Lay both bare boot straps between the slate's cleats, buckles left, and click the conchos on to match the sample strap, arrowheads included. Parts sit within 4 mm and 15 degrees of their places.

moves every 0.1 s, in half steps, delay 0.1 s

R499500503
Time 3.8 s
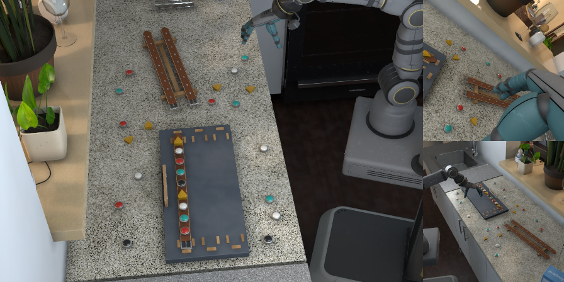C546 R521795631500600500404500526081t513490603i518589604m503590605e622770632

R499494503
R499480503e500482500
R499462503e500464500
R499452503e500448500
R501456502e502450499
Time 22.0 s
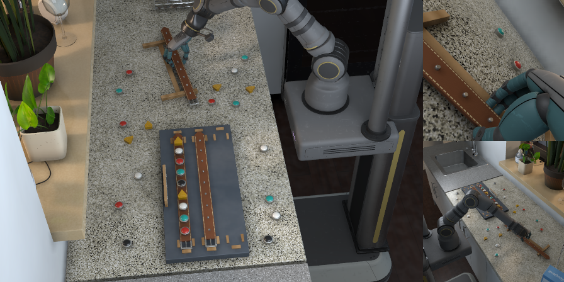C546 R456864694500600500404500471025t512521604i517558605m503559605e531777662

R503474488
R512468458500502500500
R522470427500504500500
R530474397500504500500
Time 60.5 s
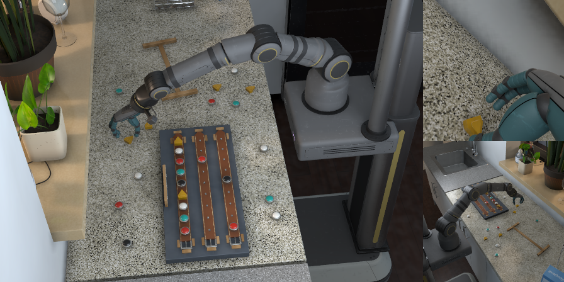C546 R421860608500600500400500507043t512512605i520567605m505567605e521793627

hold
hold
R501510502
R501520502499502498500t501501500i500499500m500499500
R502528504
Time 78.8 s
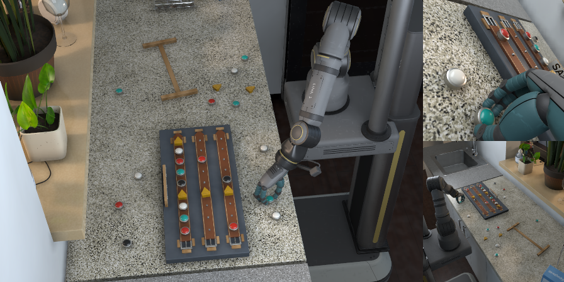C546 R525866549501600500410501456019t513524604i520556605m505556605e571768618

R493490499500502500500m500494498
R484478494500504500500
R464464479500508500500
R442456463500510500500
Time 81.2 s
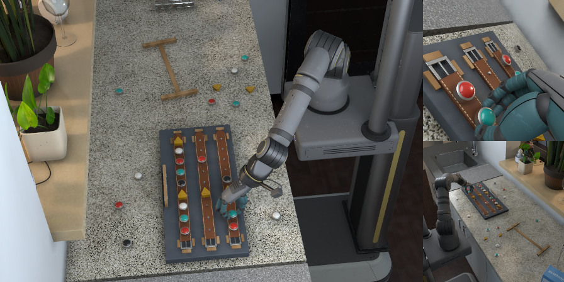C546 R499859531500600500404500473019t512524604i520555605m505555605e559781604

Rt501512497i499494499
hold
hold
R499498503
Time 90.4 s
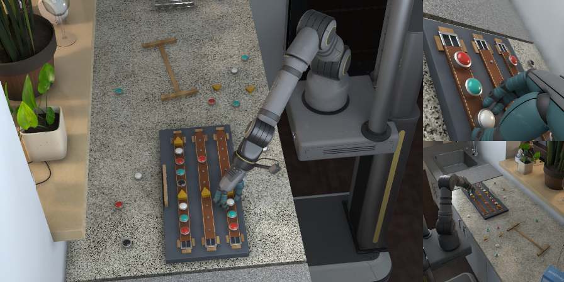C546 R497859541500600500419500441030t513518604i521560606m505560605e555773615

R494480507500502500500t500498500i499503499m500503500
R487466519500504500500t500497500m500503500
R469462543500508500500t500496500i500503500m500504500
R448466569500514500500t500496500i500503500m500503500
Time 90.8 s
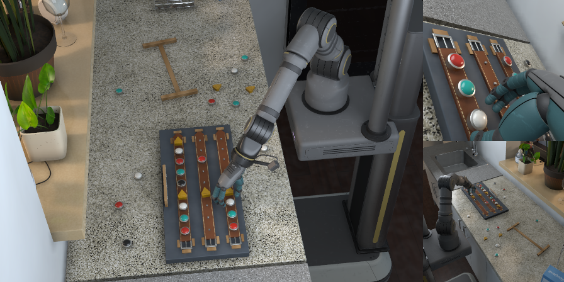C546 R496856543500600500418500442036t513515604i520564605m505564605e555772617

R434478591500518500500m500503500
R426486603500522500500
R421492608500522500500
R419492609500522500500
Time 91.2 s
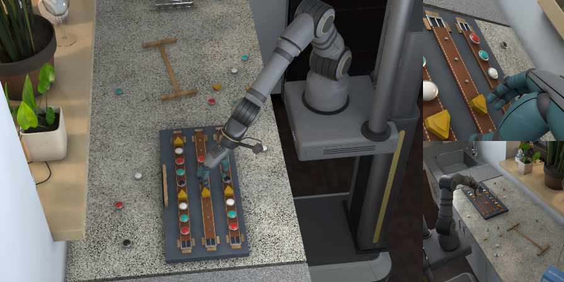C546 R485852558500600500412500452042t513512604i520566605m505567605e554769623

R419492609500522500500
R420492610500522500500
R422492610500522500500
R422494610500522500500
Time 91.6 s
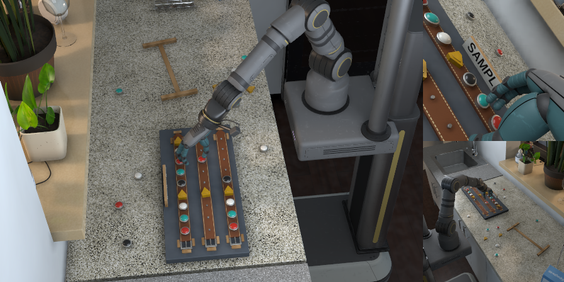C546 R471851577500600500407500464042t513512604i520566605m505567605e551768629

R421498608501522502500
R419502609501522502500
R419506609500522500500
R422510610500522500500
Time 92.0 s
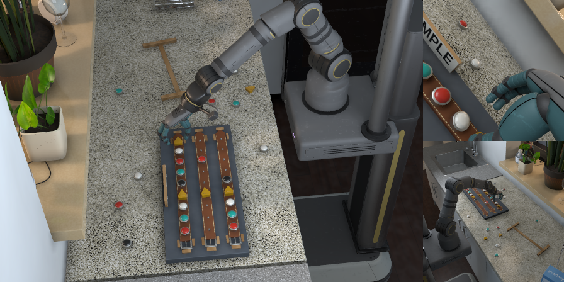C546 R458851595500600500403500476042t513512604i520566605m505567605e547768633

R422512610500522500500
R422514610501522502500
R422514610500524500500
R421514608500522500500
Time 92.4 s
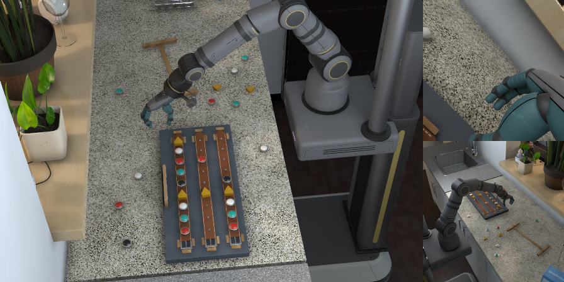C546 R444853614500600500401500489042t513512604i520566605m505567605e539771637

R421512608500522500500
R421514608501522502500
R421514608501522502500
R421514608501522502500
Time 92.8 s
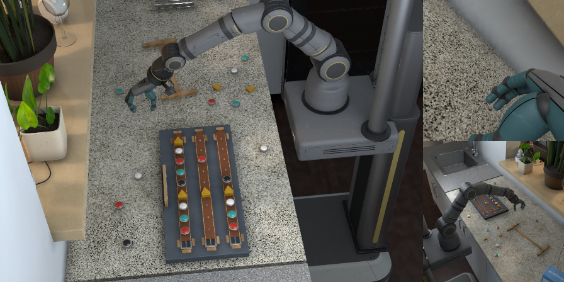C546 R430855632500600500400500503042t513512604i520566605m505567605e530778641

R422512610501522502500
R425512606501522502500
R429512600501522502500
R437512590501518502500
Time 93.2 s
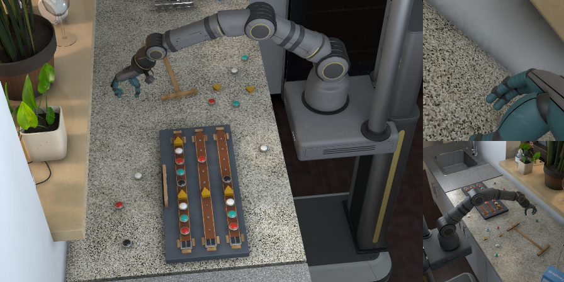C546 R417858651500600500401500516042t513512604i520566605m505567605e520788646

R451510570501514502500
R467508548499510503500
hold
R493502510
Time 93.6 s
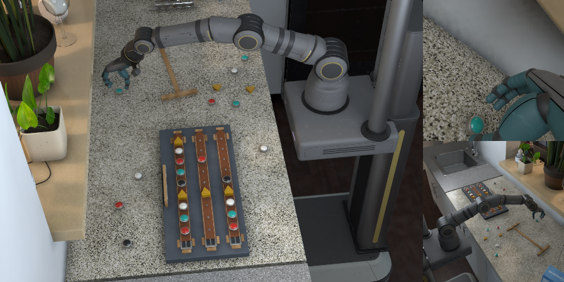C546 R409860662500600500403500524042t513512604i520566605m505567605e513802651

R498500501500500500500
hold
hold
hold
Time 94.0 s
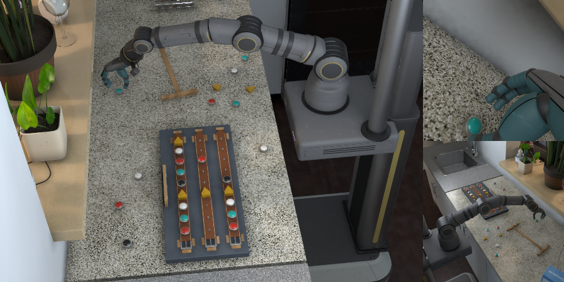C546 R408860663500600500403500525042t513512604i520566605m505567605e512804652

hold
hold
R500498500
R499498498
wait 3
R505512502
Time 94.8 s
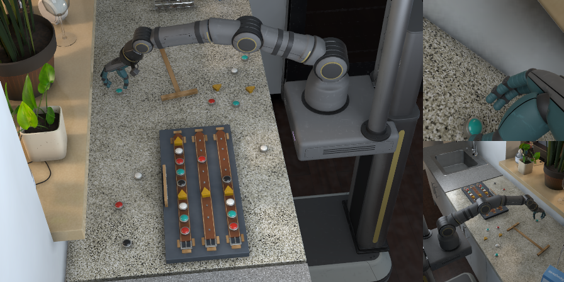C546 R408860662500600500403500525042t513512604i520566605m505567605e512804652

R511522504t500502500i500498500m500498500
R509530505t500504500i500499500m500499500
R505528502t501508499i500497500m500497499
R501522502t500504500i500496500m500496500
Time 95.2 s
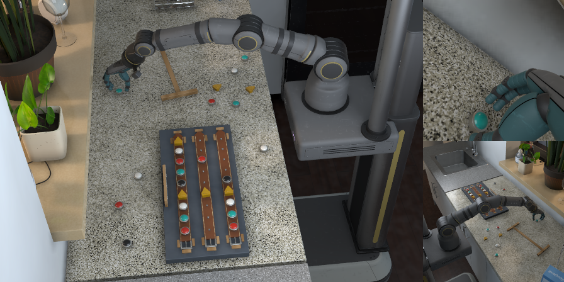C546 R409863663500600500403500524039t513514604i520565605m505566605e512802652

R500516500t500508500i500491500m500491500
Rt500509501i500489501m500489501
Rt500509500i500490500m500489500
Rt500504499i500499499m500499499
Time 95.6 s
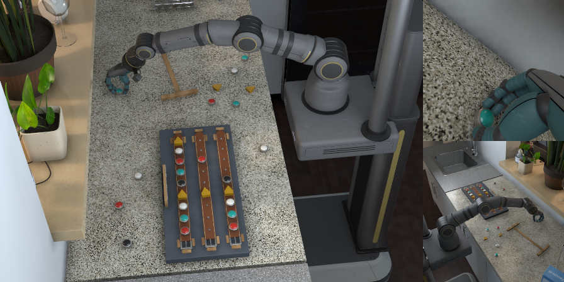C546 R409866663500600500403500525022t513522605i520556606m505556605e512803652

Rt501510497i499498498m500498498
Rt501515496i499496499m500496498
R500500500t501513496i499495499
R504492494i499494499m500494499
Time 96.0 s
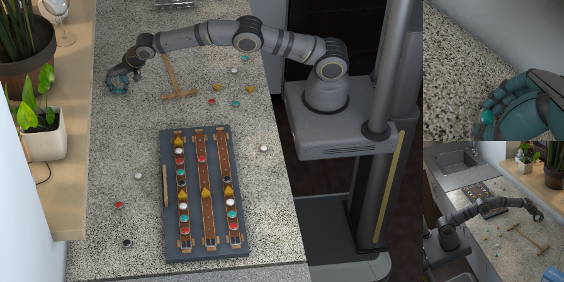C546 R409866663500600500403500525019t513524604i520555605m505556605e512803652

R512482482i499493498m500493498
R525476454500496500500
R542474427500494500500t500507498i500495499m500495498
R555476403500492500500i500496499
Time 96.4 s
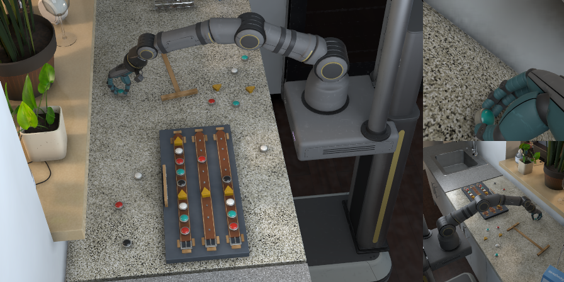C546 R412863658500600500403500523018t513524604i520555605m505556605e513799650

R561476392500492500500
R565478385500492500500t500510498i499496499m500495498
R565478385500492500500t501511497i499495499m500494498
R565478385499492498500t501513497
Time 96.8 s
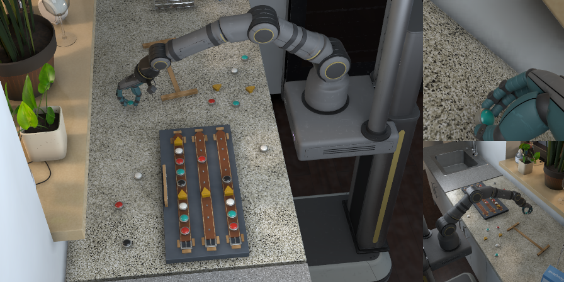C546 R422860639499600500402499519019t513524604i520554605m505556605e521787641

R565478385499490498500
R565478385499490498500
R565478385502490499500i499494498
R564476384500492500500
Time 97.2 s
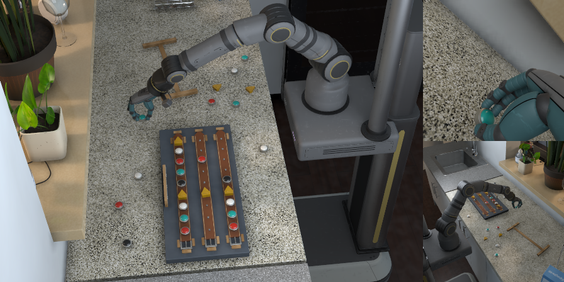C546 R434856619499600500401499513018t513525604i520555605m505556605e530780632

R563476386499492498500
R563478386499492498500
R563478386499492498500
R565484385500492500500
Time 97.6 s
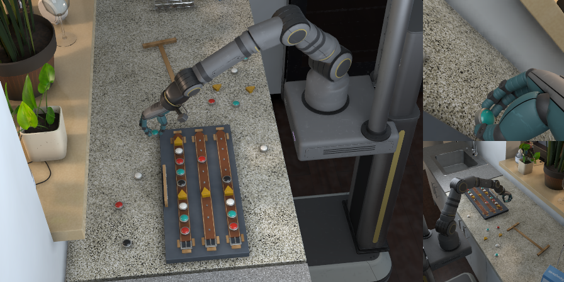C546 R445852599500600500400500508018t513524604i520554605m505556605e539776624

R565488385500490500500
R565496385500490500500
R564498384499490498500
R564500384499492498500
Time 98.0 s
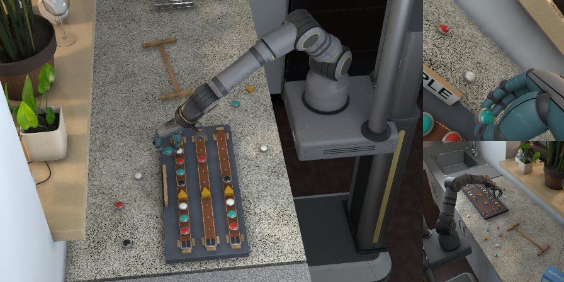C546 R456850579500600500400499503018t513524604i520554605m505556605e546775618

R564502384499492498500
R565508385500492500500
R565510385500490500500
R565512385500490500500
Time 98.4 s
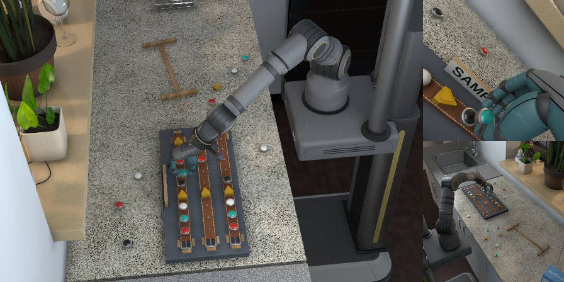C546 R467851558500600500400500498018t513524604i520554605m506556605e549778611

R563514386500490500500
R559518392500492500500
R553520404498492501500
R542520427498494501500
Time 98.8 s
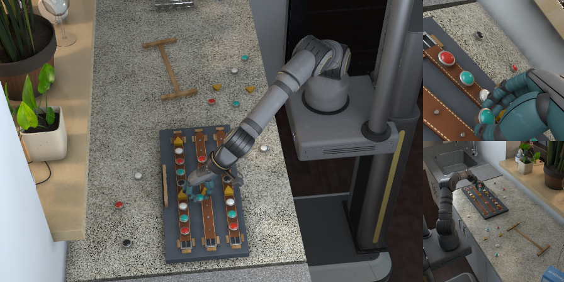C546 R478854539500600501400500493018t513524604i520554605m506556605e552785603

R527520453
R514514476
R505506491
hold
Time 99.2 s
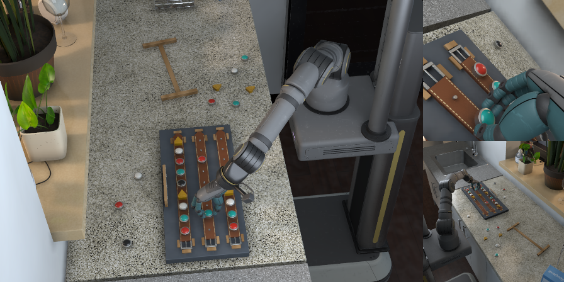C546 R483857530500600500400500490018t513524604i520554605m506556605e553790598

hold
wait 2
Rt502512496m499493497
R498498505
hold
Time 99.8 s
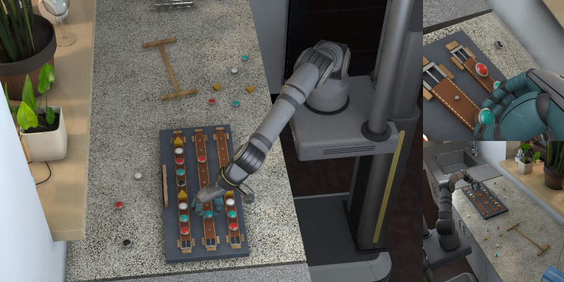C546 R483857530500600500400500490018t513524604i520554605m505556605e553791598

hold
hold
hold
R498504501
R497506499
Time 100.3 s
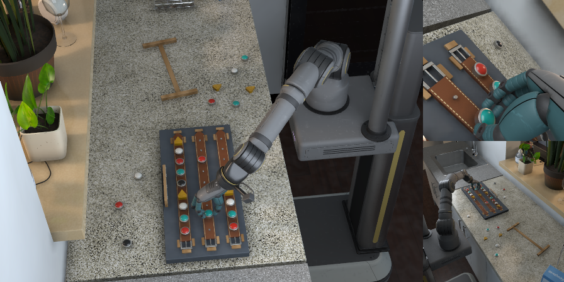C546 R483857530500600500400500490018t514524604i520554605m504555604e553790598

R497510499499498498500
R498508501
R499508503
R499506503500500500500
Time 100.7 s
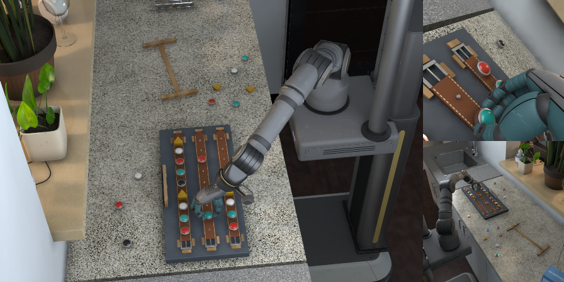C546 R483859530500600500401500490018t514524604i520554605m504555604e552791598

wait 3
Rt500506498i499497499m500497499
Rt499500500i500499500m500499500
Rt500499500i500501500m500501500
Rt500499500i500502500m500502500
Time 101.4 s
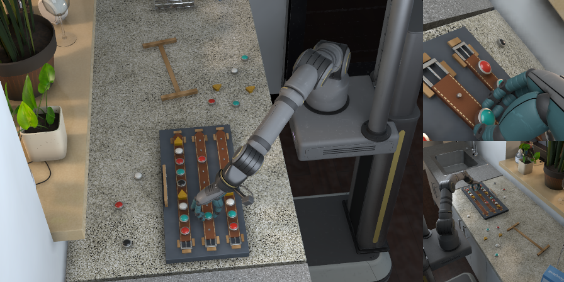C546 R483859530500600500401500490019t514524604i520555605m504555604e552791597

Rt500498500i500503500m500502500
Rt500498500i500503500m500503500
Rt500495500i500505500m500505500
Rt500495500
Ri500503500m501503500
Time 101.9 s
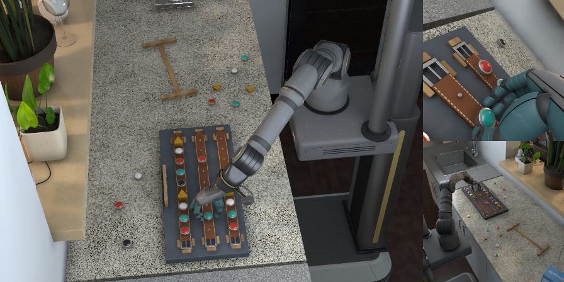C546 R483860530500600500401500490029t513519604i520560605m505561605e552791597

hold
R500494500t500497500i500503500m501502500
R500482500
R498462501t500495500i500505500m500504500
R499436503
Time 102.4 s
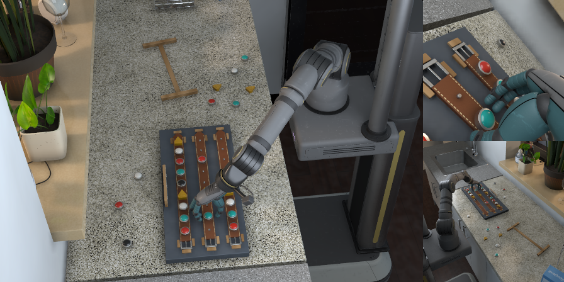C546 R483859530500600500401500490036t513515604i520564605m506564605e552791597

R499434503
R499456503
R499482503
hold
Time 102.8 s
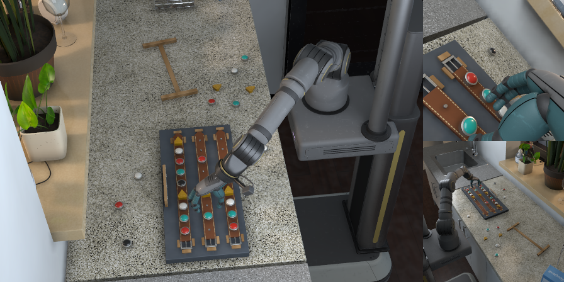C546 R483849530500600500401500490043t513512604i520567605m506567605e552789599

hold
hold
B500505500
B500515500
B499526499
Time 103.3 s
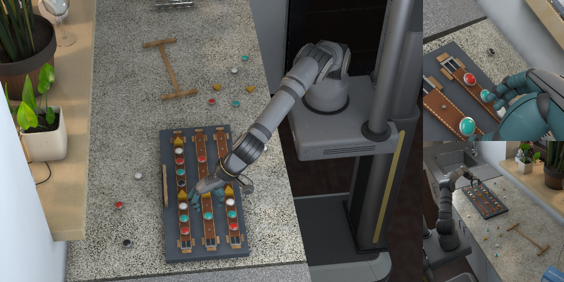C546 R483849530500600500401500490043t513511604i520567605m506567605e553788599

B498537499
B498546499
B498555498
B498562498
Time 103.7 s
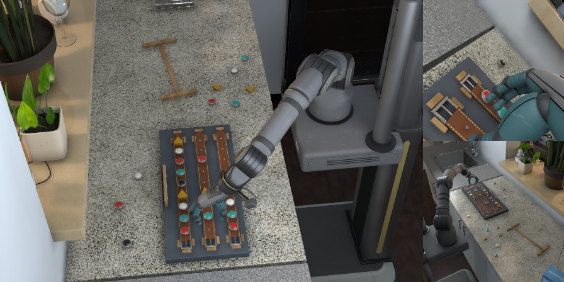C546 R484849517500600500401500490043t513511604i520567605m506567605e554789585

B498567498
B497570498
B497572497
B497573497
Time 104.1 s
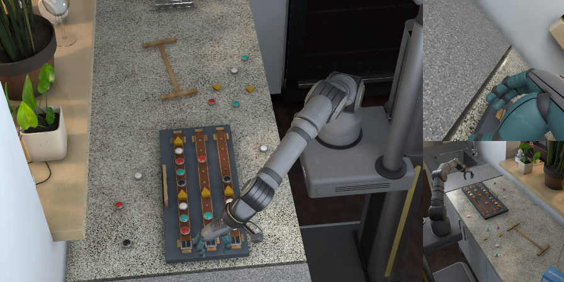C546 R487849491500600500400500490043t513511604i520567605m506567605e557789560

B498571498
B498567498
B498561498
B498555498
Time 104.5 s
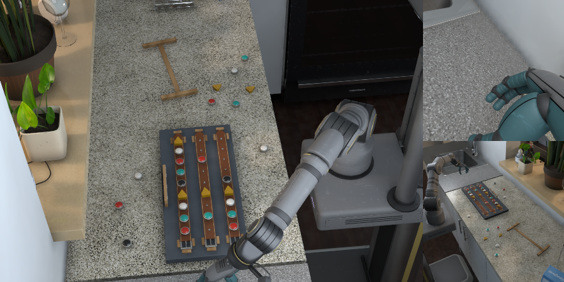C546 R490849463500600500400500491043t513511604i520567605m506567605e561788531

B498547499
R499498503 B498537499
B499526499
B499515499
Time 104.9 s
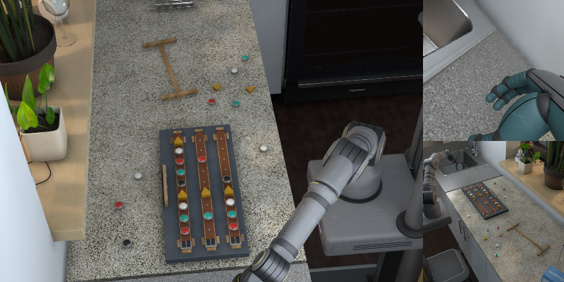C546 R492849444500600500400500492043t513511604i520567605m506567605e563788512

hold
hold
hold
hold
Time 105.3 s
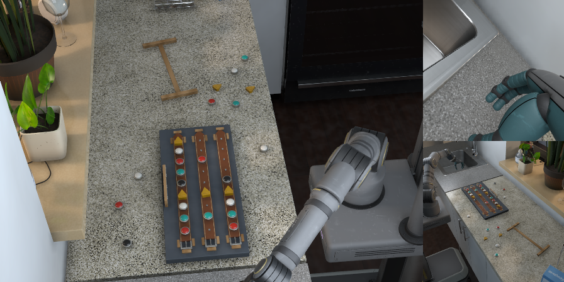C546 R492849440500600500400500492043t513511604i520567605m506567605e563788508

hold
hold
hold
R493492510
R483488521500498500500
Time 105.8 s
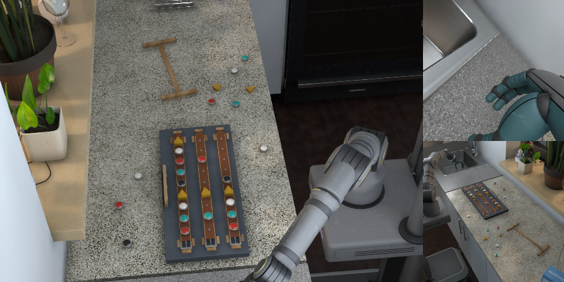C546 R492849440500600500400500492043t513511604i520567605m506567605e563789508

R461492546
R442502570500496500500
R424512589500494500500
R415516599500492500500
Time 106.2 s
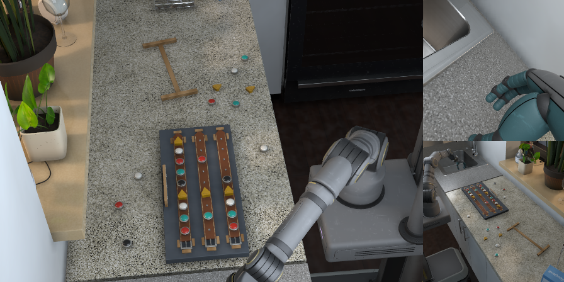C546 R487848446500600500400500490043t513511604i520567605m506567605e562786511

R412516603500492500500
R413516605500492500500
R413516605500492500500
R411516606500492500500
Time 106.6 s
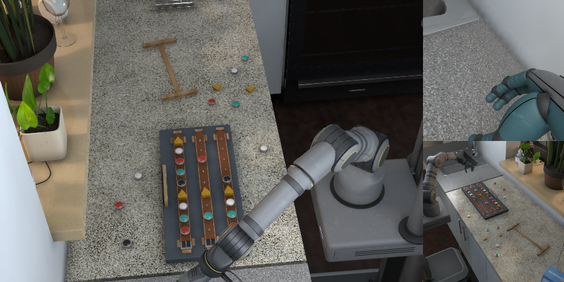C546 R472851463500600500401500486043t513511604i520567605m505567605e555782519

R411518606498494501500
R411518606498494501500
R411518606498494501500
R411516606500492500500
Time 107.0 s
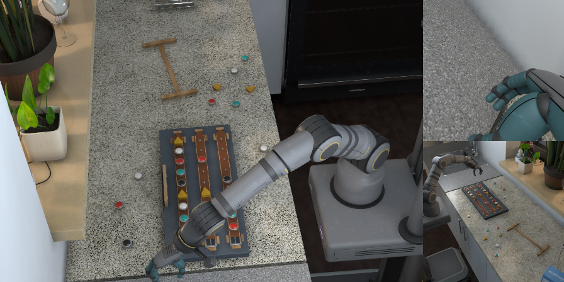C546 R457854481500600500402500482043t513511604i520567605m505567605e547783527

R411516606500492500500
R413516605500492500500
R417516599498494501500
R425516591498494501500
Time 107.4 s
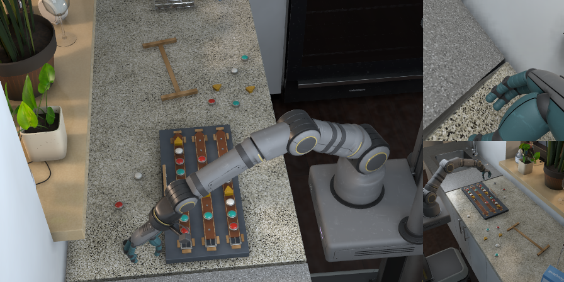C546 R442857499501600500403501477043t513511604i520567605m505567605e536788536

R441512573
R458510552501496502500
R477506528
hold
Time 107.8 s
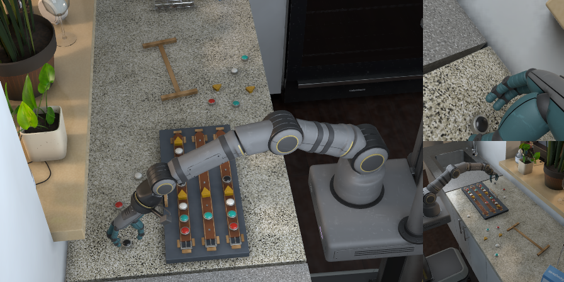C546 R430860513501600500403500474043t513511604i520567605m505567605e528796544

hold
R501500502
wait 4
R502500499
hold
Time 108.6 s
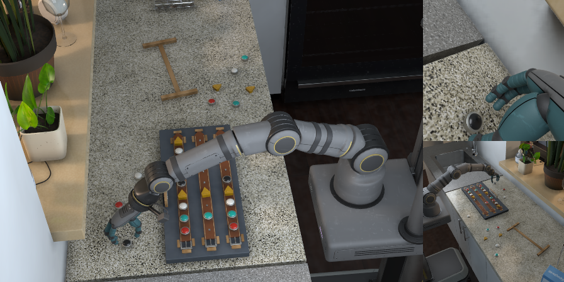C546 R429860514500600500404500473043t513511604i520567605m505567605e528798545

hold
R501498502
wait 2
R498508501
R498518501t500503500i500497500m500498500
R498526501t500505500i499498500m500499500
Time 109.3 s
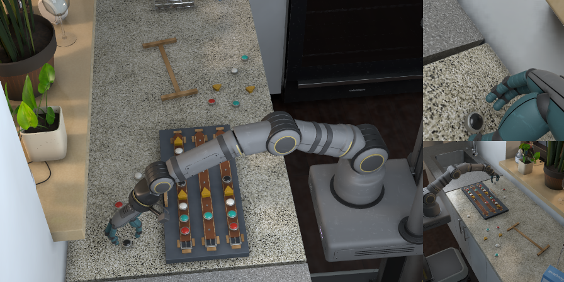C546 R429860514500600500404500473043t513511604i520567605m505567605e528797544

R500526500t500503500m500499500
R501520502t500506500i500494500m500494500
R501514502t500511500i500488500m500489500
Ri500488500m500489500
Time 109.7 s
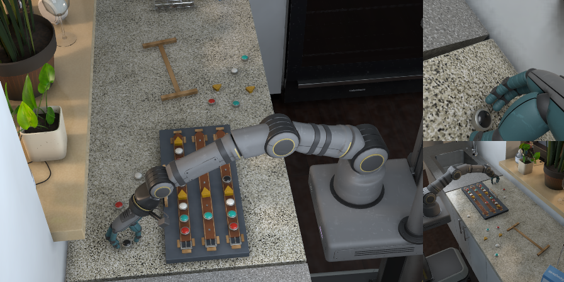C546 R429865513500600500404500473036t513516604i520564605m505564605e527799544

Rt500505500i500495500m500495500
R500502500499498498500t500503499
Rt500508498i499497499m500498499
Rt501512496i499495498m500496498
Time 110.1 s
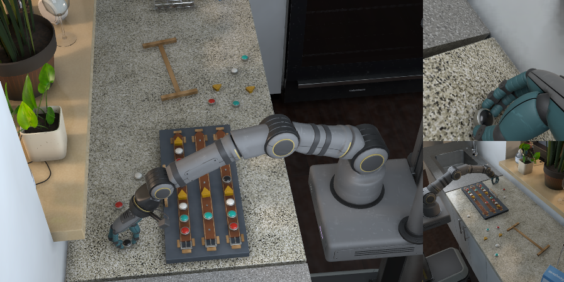C546 R429866514500600500404500473021t513522604i520556606m505556605e527800544

R501500502500500500500t501511497
R501500502t501512497i499493498m500494498
hold
R501498502
